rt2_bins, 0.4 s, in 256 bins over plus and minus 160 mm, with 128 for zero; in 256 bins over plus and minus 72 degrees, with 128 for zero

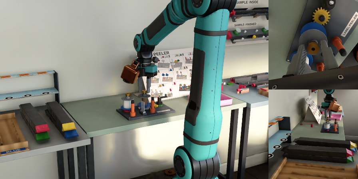R 505 110 99, 0 0 -100, -59 -81 0, 29. Camera -1042 405 568, 95 -15 -28, -16 -99 -1

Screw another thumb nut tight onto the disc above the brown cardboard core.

0 128 128 128 128 128 126 220
